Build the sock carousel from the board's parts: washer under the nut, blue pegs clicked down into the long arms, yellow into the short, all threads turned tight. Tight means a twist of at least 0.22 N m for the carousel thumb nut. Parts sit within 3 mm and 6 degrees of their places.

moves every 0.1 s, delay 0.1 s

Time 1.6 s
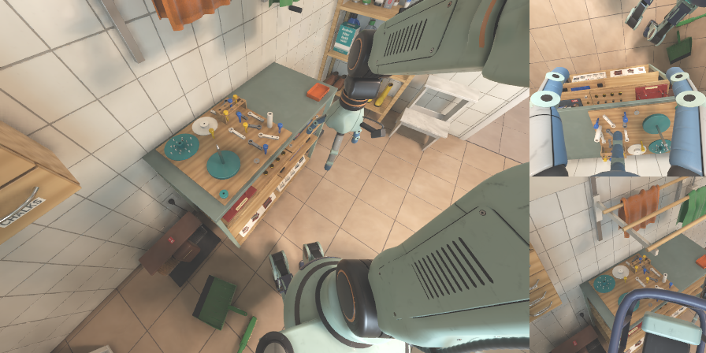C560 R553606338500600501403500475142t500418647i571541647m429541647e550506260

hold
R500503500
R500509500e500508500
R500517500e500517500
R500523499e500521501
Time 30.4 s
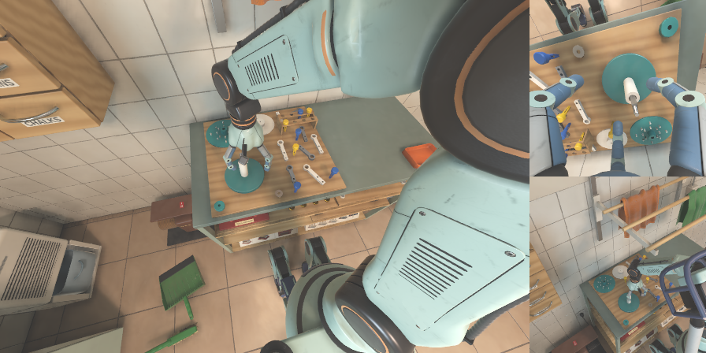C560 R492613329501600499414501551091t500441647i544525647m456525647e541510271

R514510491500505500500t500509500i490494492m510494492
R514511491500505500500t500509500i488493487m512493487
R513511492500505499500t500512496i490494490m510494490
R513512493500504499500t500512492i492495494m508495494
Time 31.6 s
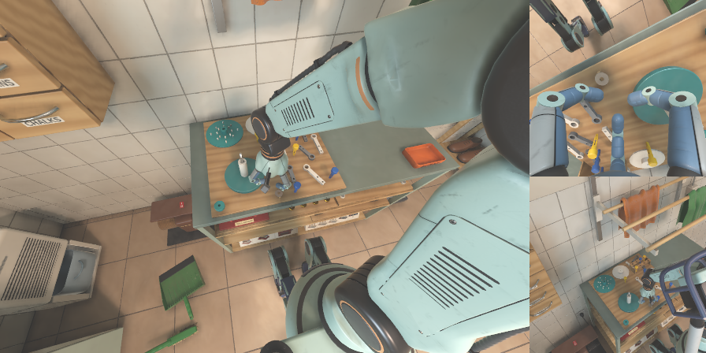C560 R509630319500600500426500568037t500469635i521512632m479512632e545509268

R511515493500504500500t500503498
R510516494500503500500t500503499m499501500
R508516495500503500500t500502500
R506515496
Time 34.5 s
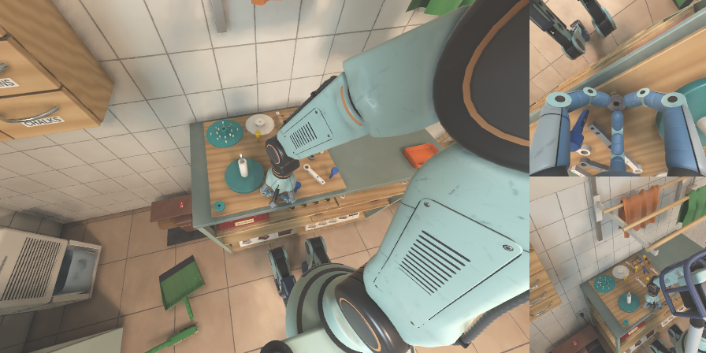C560 R515641315500600500432500573021t500480633i515508633m483509633e543510271

R496468525
R493476540
R491489552
R491499557
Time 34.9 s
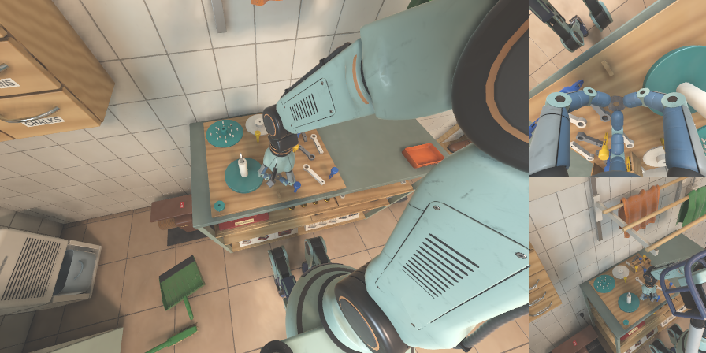C560 R512631331500600500432500573021t500480633i515508633m483509633e543511274

R491506556
R491512555
R491518554
R492522551
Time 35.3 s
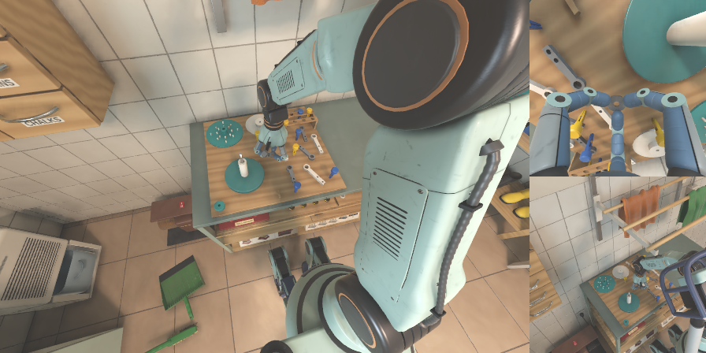C560 R508635355500600499432501573021t500480633i515508633m484509633e536522292

R493523544
R495519530
R497515516
R498509506
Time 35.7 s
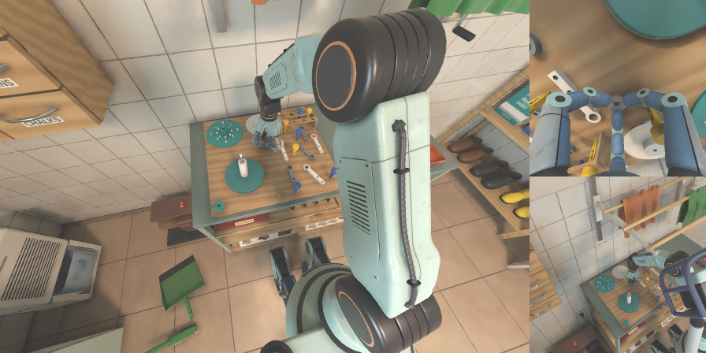C560 R506643369500600499432501573021t500480633i515508633m484509633e532532303

hold
hold
R500500500
hold
R500503500
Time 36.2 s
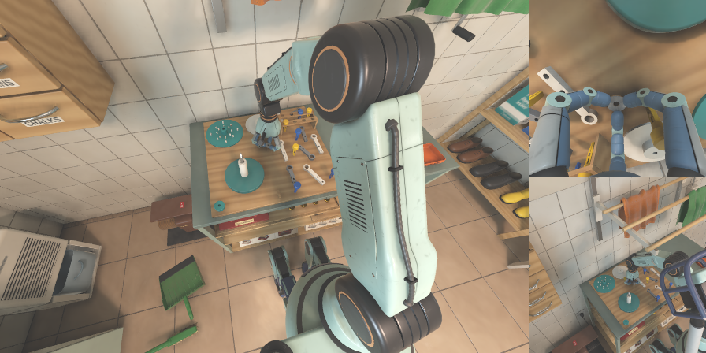C560 R506644370500600500432500573021t500480633i515508633m484509633e532533304

R500506500
R500506500
R500504500
hold
